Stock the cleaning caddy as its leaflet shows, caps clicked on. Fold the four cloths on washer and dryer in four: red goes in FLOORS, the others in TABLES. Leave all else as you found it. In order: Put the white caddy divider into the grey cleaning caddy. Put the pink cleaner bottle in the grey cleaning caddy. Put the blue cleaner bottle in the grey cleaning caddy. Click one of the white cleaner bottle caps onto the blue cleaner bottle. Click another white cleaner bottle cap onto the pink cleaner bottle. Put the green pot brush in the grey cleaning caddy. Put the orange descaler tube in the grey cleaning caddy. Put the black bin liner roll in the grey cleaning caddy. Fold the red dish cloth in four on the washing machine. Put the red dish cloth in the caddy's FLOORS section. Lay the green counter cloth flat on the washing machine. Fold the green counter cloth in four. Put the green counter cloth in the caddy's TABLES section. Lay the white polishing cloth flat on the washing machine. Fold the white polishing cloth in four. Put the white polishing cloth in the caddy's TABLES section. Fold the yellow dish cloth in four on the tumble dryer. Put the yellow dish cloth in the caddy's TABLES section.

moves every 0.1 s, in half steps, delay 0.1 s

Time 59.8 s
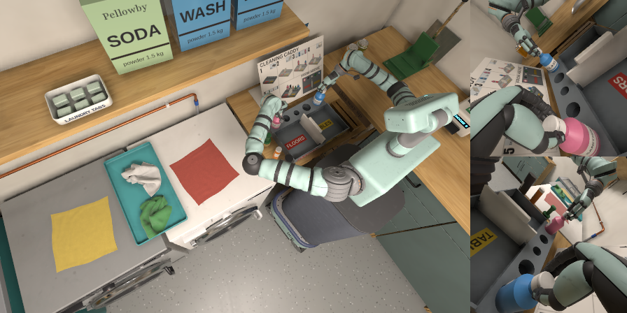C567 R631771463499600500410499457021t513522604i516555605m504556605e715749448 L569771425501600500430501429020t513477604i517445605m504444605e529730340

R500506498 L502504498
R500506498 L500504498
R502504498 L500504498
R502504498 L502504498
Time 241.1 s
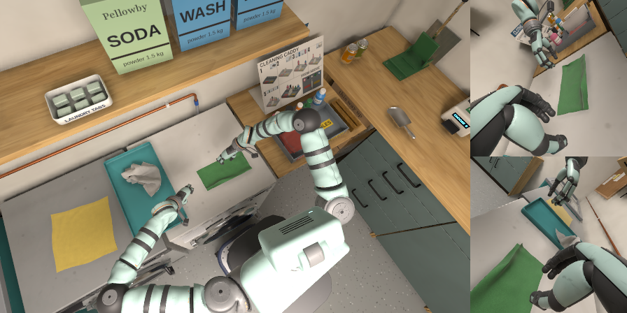C567 R502777363495600499408496460030t513518605i518560605m503561605e567677357 L461770317504599510459511410030t513482604i518440605m503439605e423709227

Re485508497 L497492496498508500500
L502496498
hold
hold
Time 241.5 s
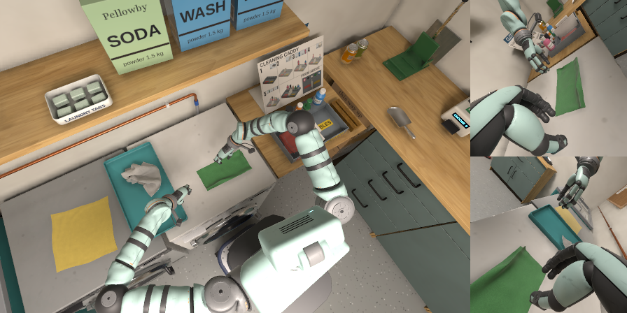C567 R500776363498600498413498451030t513518605i518560605m503561605e563678356 L459768317504600508451509413030t513482604i518440605m503439605e423708226

hold
hold
R504498499 L504498501
R504498499
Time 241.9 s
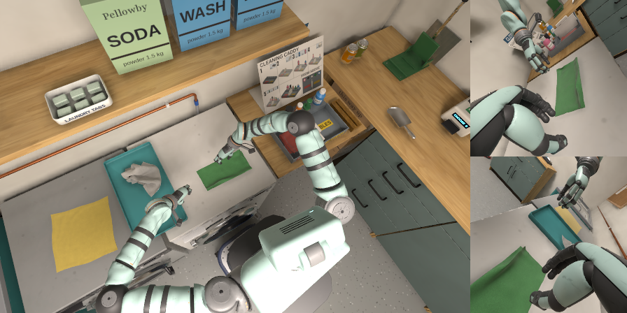C567 R500777363498600498413498451030t513518605i518560605m503561605e563678356 L459768317504600508451509413030t513482604i518440605m503439605e423708226

hold
hold
R505526495500498500500t500498500i500503500m500502500e503530516
R507554493t500494500i500506500m500506500e509552527
R507564493e512564530
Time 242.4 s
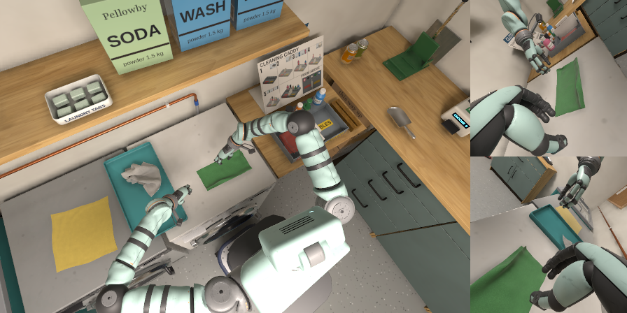C567 R501779363498600498413498450031t513518605i518561605m503561605e564681358 L459768317504600508451509413030t513482604i518440605m503439605e423708227

R507562493e509564527
R507562493e503558518
R506558491e496558513
R505544493
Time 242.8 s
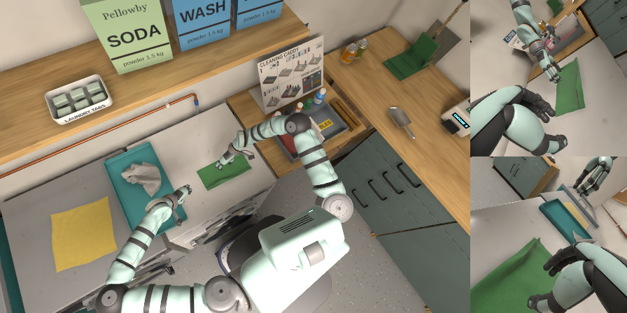C567 R501794361499600498413498450042t512512605i518566605m503567605e565694363 L459768317504600508451509413030t513482604i518440605m503439605e423708227

R502526498
R504522497
R502518500
R502514500
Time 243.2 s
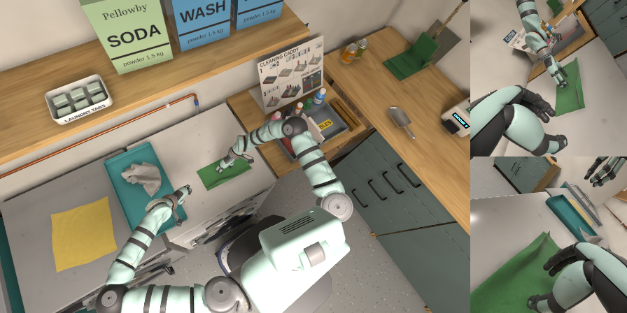C567 R502802361498600498413498450042t512512605i518566605m503567605e565701364 L459768317504600508451509413030t513482604i518440605m503439605e423708227

R502508500
R502506498
R502506498
hold
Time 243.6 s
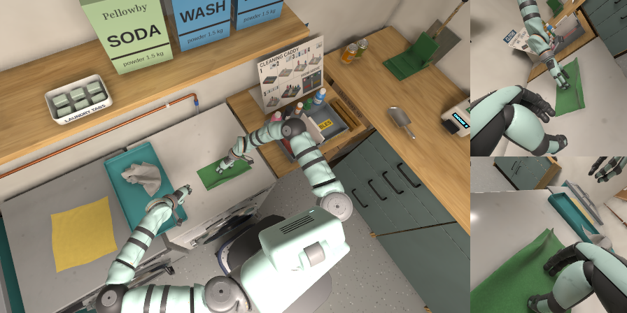C567 R502805361498600498413498450042t512512605i518566605m503567605e565704364 L459768317504600508451509413030t513482604i518440605m503439605e423708227

hold
L502498502
hold
Rt501504500i500498500m500497500
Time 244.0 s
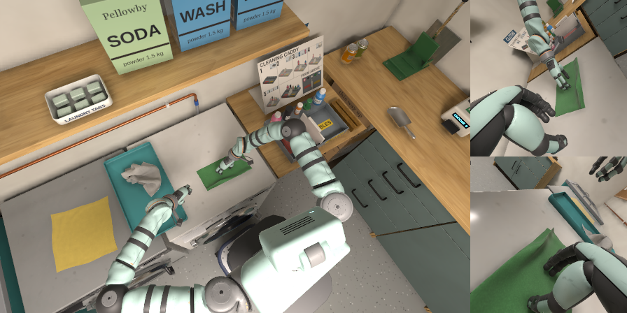C567 R502805361499600499413498450043t512512605i518566605m503567605e564704364 L459768317504600508451509413030t513482604i518440605m503439605e423708227

Rt500506500i500495500m500495500
Rm500495500
Ri500496500m500495500
Rt500505500i500496500m500495500
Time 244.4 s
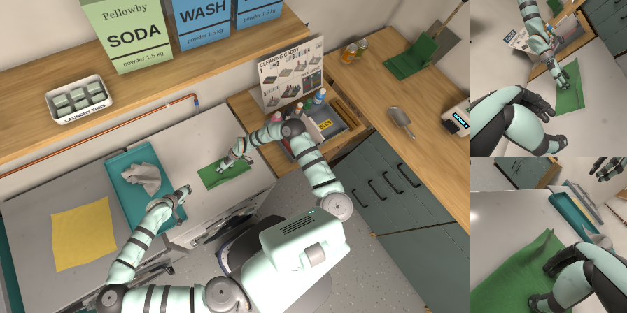C567 R502805361499600499413498450036t512514605i518562605m503563605e564704364 L459768317504600508451509413030t513482604i518440605m503439605e423708227

Rt500505500i500496500m500495500
Rt500505500i500496500m500495500
Rt500505500i500496501m500495500
Rt500506500i500496501m500495500
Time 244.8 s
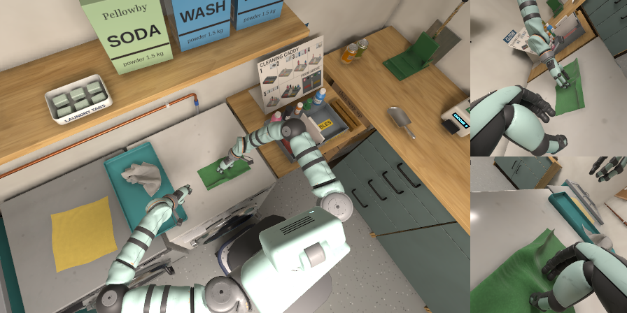C567 R502805361499600499413498450029t512517605i518558605m503557605e564704364 L459768317504600508451509413030t513482604i518440605m503439605e423708227

Rt501506500i500495500m500494500
Rt501507500i500493500m500494500
Rt501507500i500493500m500494500
Rt500507500i500493500m500494500
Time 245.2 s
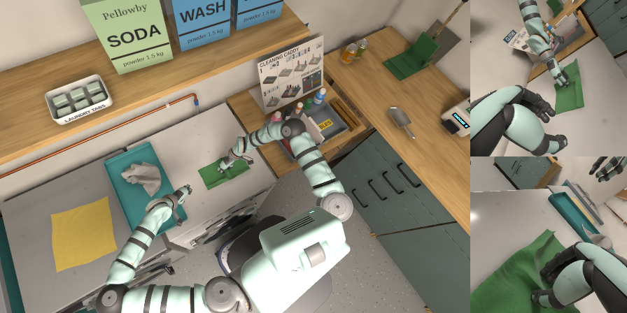C567 R502805361499600499413498450019t512521605i518553606m503551606e564704364 L459768317504600508451509413030t513482604i518440605m503439605e423708227

Rt500508499i500492499m500494499
Rt500508499i500492499m500494499
Rt500508499i500493498m500494499
Ri500494499m500495500
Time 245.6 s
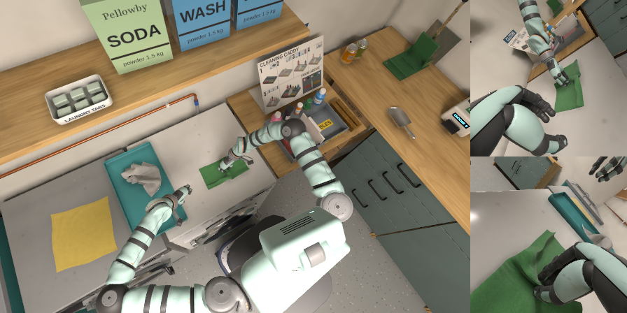C567 R502805361498600499413498450006t512527605i518545606m503545605e564704364 L459768317504600508451509413030t513482604i518440605m503439605e423708227

Ri500495499m500495500
Rt501505498i500497499m500499499
Rt501511497i499494498m500497498
Rt501514496i499493497m501496498
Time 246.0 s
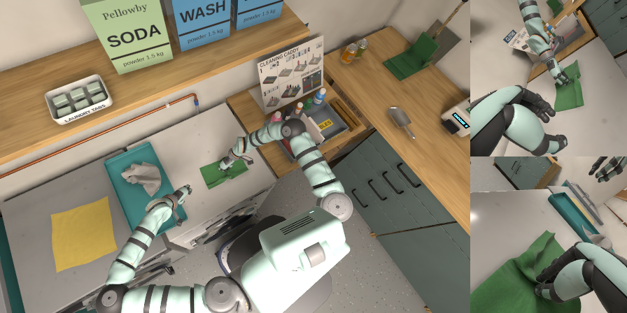C567 R501805361498600499413498450000t512528605i518540605m503541606e564704364 L459768317504600508451509413030t513482604i518440605m503439605e423708227

hold
hold
hold
hold
Rt501513496
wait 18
R504494499
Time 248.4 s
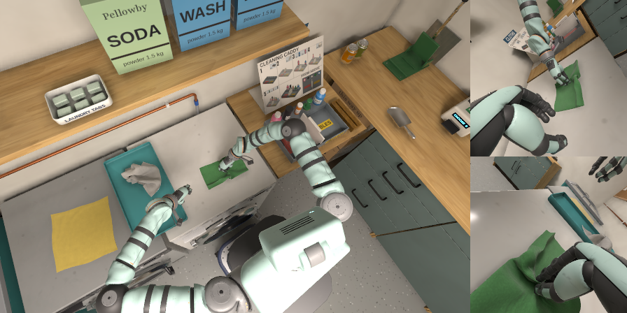C567 R501805361498600499413498450000t512529605i518541605m504542606e565704364 L459768317504600508451509413030t513482604i518440605m503439605e423708227

R504486499
R504480499
R504476497
R502474498
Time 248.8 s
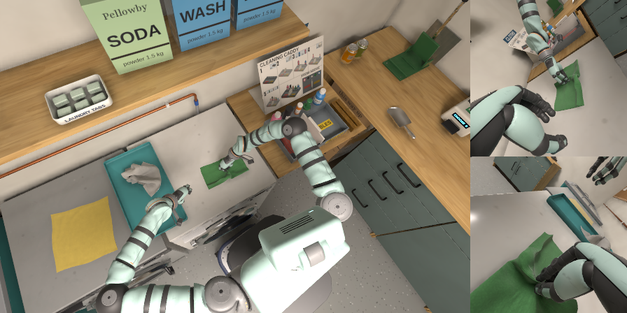C567 R502802361498600498413498450000t512530605i518541605m504541606e565702364 L459768317504600508451509413030t513482604i518440605m503439605e423708227

R502474500
R502464500
R502454498
R502448498
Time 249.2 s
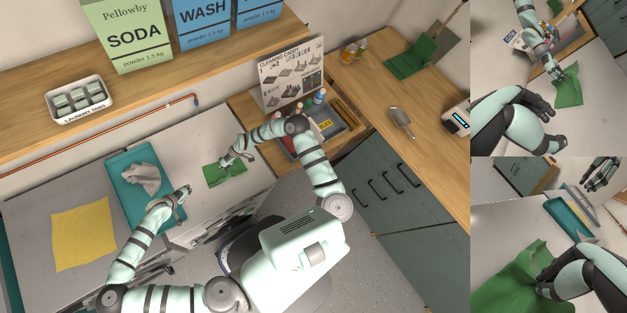C567 R502796361498600499413498450000t512530605i518541605m504541606e566697364 L459768317504600508451509413030t513482604i518440605m503439605e423708227

R502446500
R502446500
R504446497
R502446500
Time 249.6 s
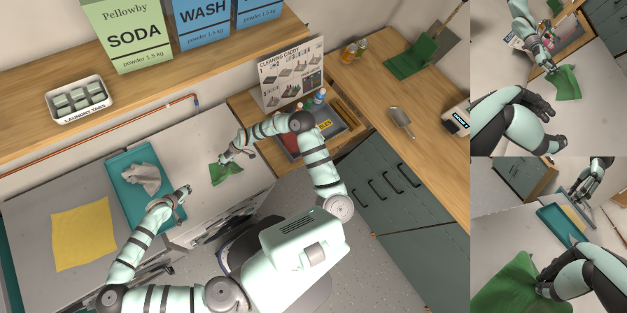C567 R502784361498600499413498450000t512530605i518541605m504541606e567687362 L459768317504600508451509413030t513482604i518440605m503439605e423708227

R502446500e515470493
R502448500e517474495
R502450500e513476493
R502468498
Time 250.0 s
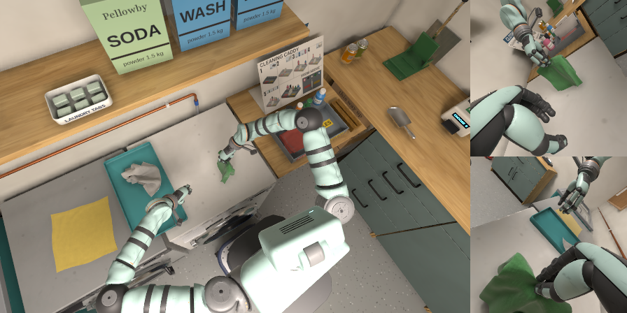C567 R502773361498600499413498450000t512530605i518541605m504541606e570679360 L459768317504600508451509413030t513482604i518440605m503439605e423708227

hold
hold
R502498500
hold
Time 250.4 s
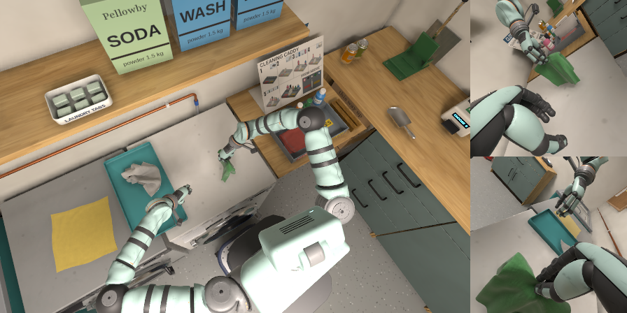C567 R502771361498600498413498450000t512530605i518541605m504541606e572677359 L459768317504600508451509413030t513482604i518440605m503439605e423708227

hold
hold
hold
hold
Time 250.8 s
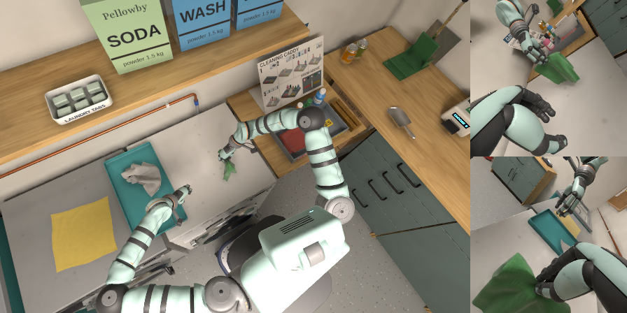C567 R502771361498600498413498450000t512530605i518541605m504541606e572677359 L459768317504600508451509413030t513482604i518440605m503439605e423708227

hold
hold
hold
hold
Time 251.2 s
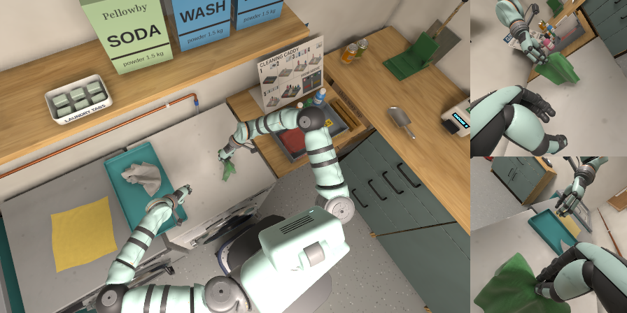C567 R502771361498600498413498450000t512530605i518541605m504541606e572677359 L459768317504600508451509413030t513482604i518440605m503439605e423708227

hold
hold
hold
hold
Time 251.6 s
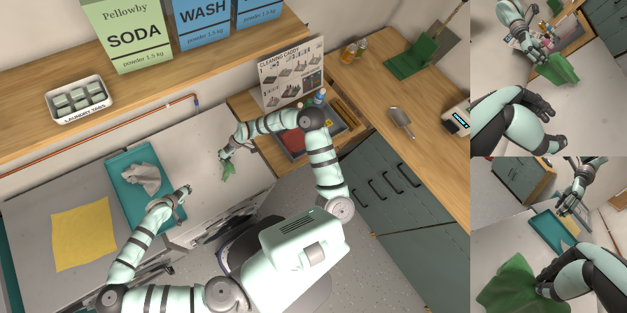C567 R502771361498600498413498450000t512530605i518541605m504541606e572677359 L459768317504600508451509413030t513482604i518440605m503439605e423708227

hold
hold
hold
hold
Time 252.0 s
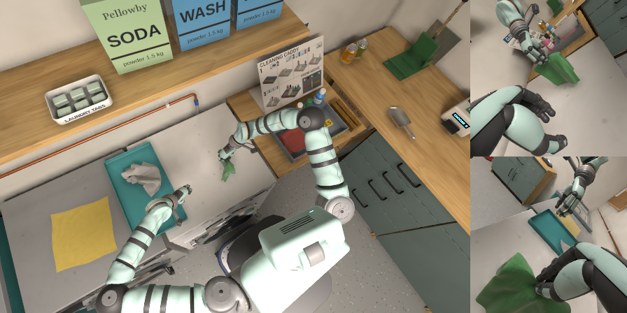C567 R502771361498600498413498450000t512530605i518541605m504541606e572677359 L459768317504600508451509413030t513482604i518440605m503439605e423708227

hold
hold
hold
hold
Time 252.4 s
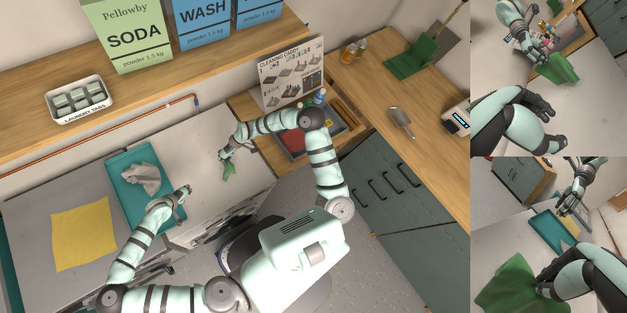C567 R502771361498600498413498450000t512530605i518541605m504541606e572677359 L459768317504600508451509413030t513482604i518440605m503439605e423708227

hold
R511492502500512500500
R517486505500524500500
R520484506502528500500
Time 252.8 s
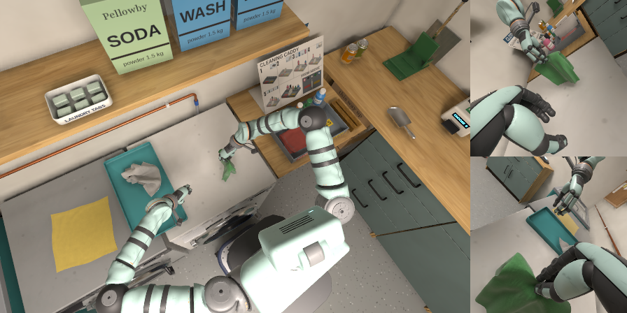C567 R503770361498600498410498456000t512530605i518541605m504541606e573676359 L459768317504600508451509413030t513482604i518440605m503439605e423708227

R522486506502530500500
R520486506500530500500
R520486506500530500500
R520486506500528500500
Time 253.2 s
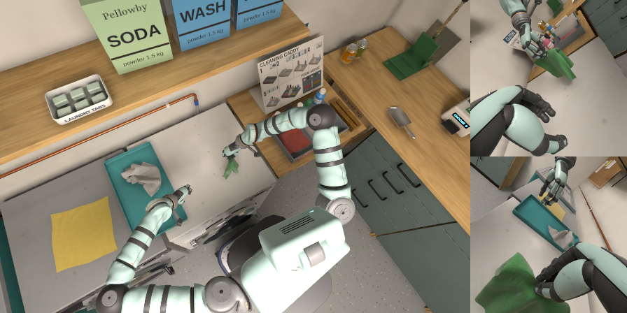C567 R507767363498600499403498477000t512530605i518541605m504541606e578672358 L459768317504600508451509413030t513482604i518440605m503439605e423708227

R520484506500528500500
R517484505500530500500
R522486506500530500500
R536482507500530500500
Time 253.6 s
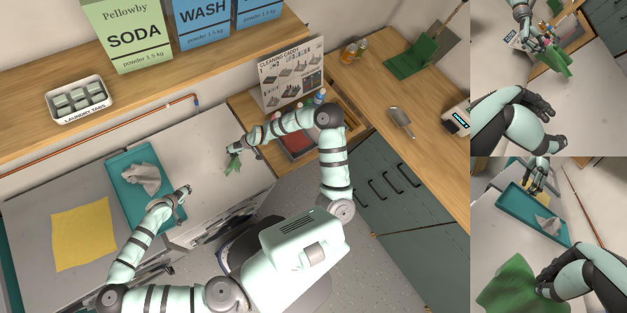C567 R510765364498600500400498500000t512530605i518541605m504541606e582668357 L459768317504600508451509413030t513482604i518440605m503439605e423708227

R551476510500532500500
R559474511502532500500e564486494
R563474508502532500500e575496498
R563476510500532498500e575502496
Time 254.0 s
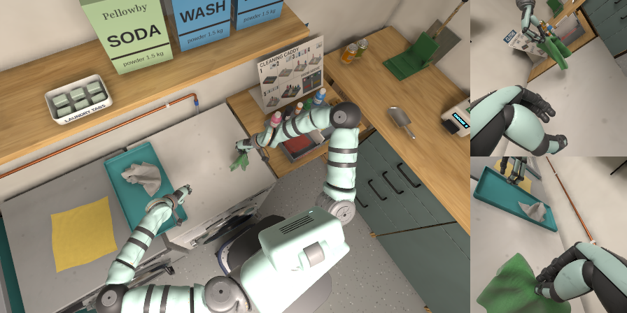C567 R521760367498600501403497524000t512530605i518541605m504542606e594664355 L459768317504600508451509413030t513482604i518440605m503439605e423708227

R561476510498532500500e574506492
R559478509500532500500e575510489
R557476509500532498500e575516489
R559474509500532498500e579526489
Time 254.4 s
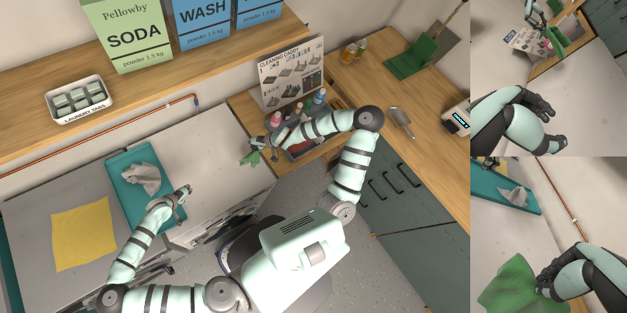C567 R535755369498600501412497547000t512530605i518541605m504542606e612666353 L459768317504600508451509413030t513482604i518440605m503439605e423708227

R559474509500532500500e580534484
R559480509500524500500e578542483
R560484507500516498500e580552480
R560484505502514498500e577558475
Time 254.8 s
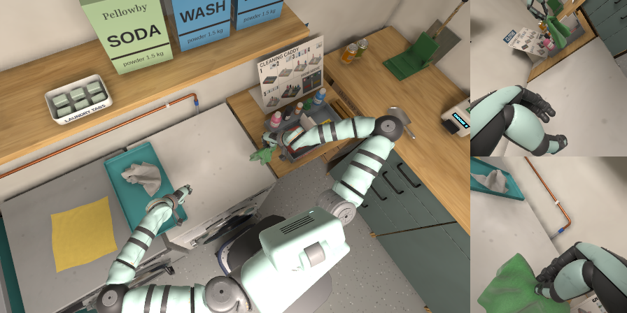C567 R548751371498600501423498564000t512530605i518541605m504542606e631674350 L459768317504600508451509413030t513482604i518440605m503439605e423708227

R560486505502514500500e572562470
R558486505500512500500e564558465
R558486505500512500500
R560486503500514498500
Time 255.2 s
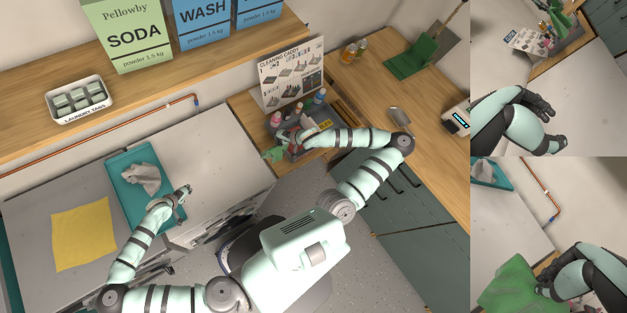C567 R561748373498600501430498571000t512530605i518541605m504542606e648687342 L459768317504600508451509413030t513482604i518440605m503439605e423708227

R560484505500514498500e544538455
R558486505500512500500e539530452
R558486505500512500500e532532453
R560486505500514498500
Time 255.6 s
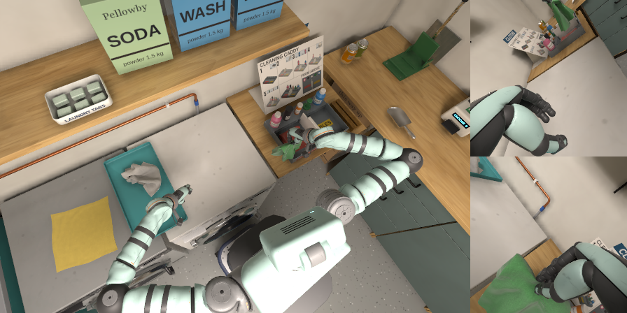C567 R574746374498600501437498578000t512530605i518541605m504542606e658697332 L459768317504600508451509413030t513482604i518440605m503439605e423708227

R560486505502514498500
R558484505502512500500
R554486504500512500500
R533490502
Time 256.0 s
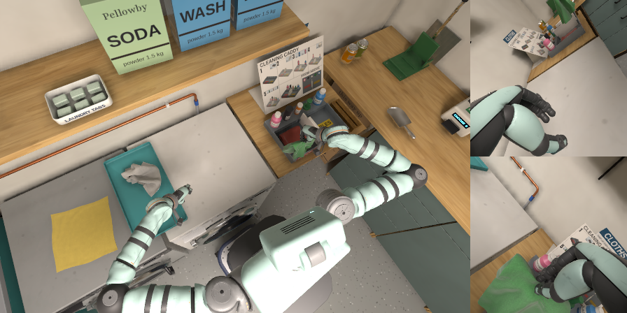C567 R587743376498600502445497584000t512530605i518541605m504542606e665704320 L459768317504600508451509413030t513482604i518440605m503439605e423708227

R510494500
hold
R500498498
hold
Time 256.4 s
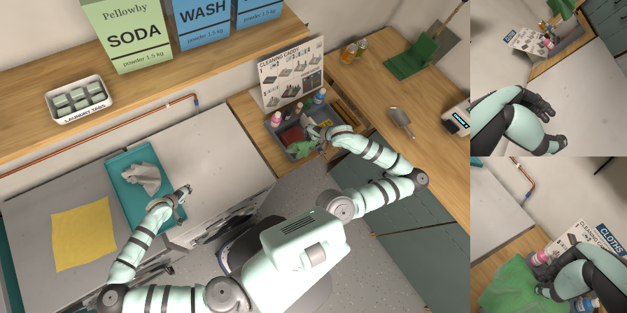C567 R590742376499600502447498585000t512530605i518541605m504542606e666706317 L459768317504600508451509413030t513482604i518440605m503439605e423708227

B500496500
B500486500
B500474500
B500463500
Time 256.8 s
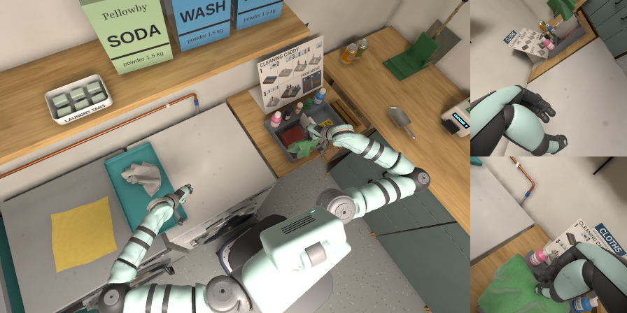C567 R591742377500600502447498585000t512530605i518541605m504542606e668706319 L461768318505600508451509413030t513482604i518440605m503439605e425708228

B500453501
B500445501
B500439500
B500437500
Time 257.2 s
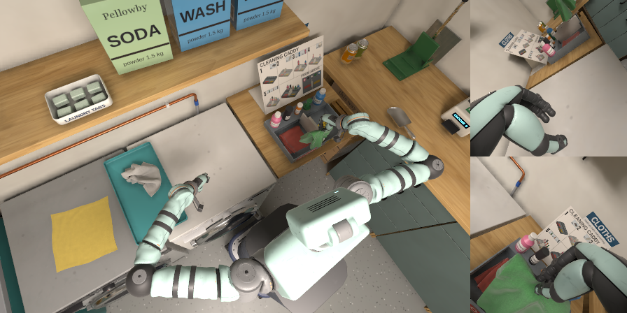C567 R611743391499600502447498585000t512530605i518541605m504542606e684706330 L480768332504600508451509413030t513482604i518440605m503439605e442708240

B500437501
B500439501
B500444500
B500451500
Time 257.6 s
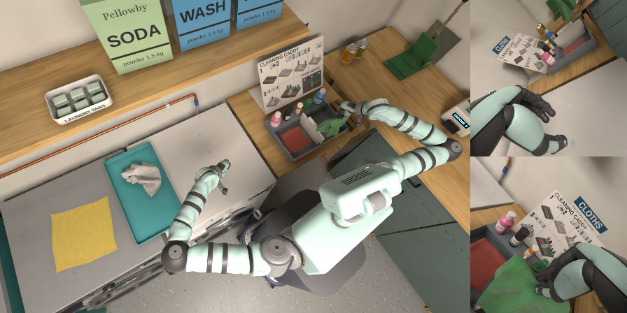C567 R633743408499600502447498585000t512530605i518541605m504542606e706706347 L503768348504600507452508413030t513482604i518440605m503439605e464708256

B500460500
B500471501
B500483501
hold
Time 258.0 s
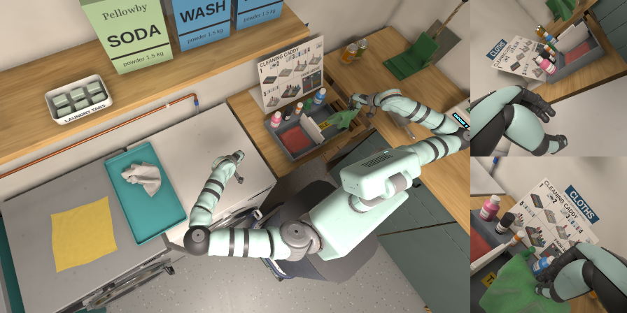C567 R646743418498600501447498585000t512530605i518541605m504542606e721706358 L516768358504600507452508413030t513482604i518440605m503439605e479708266

hold
hold
R502498498500502500500
Re502510500
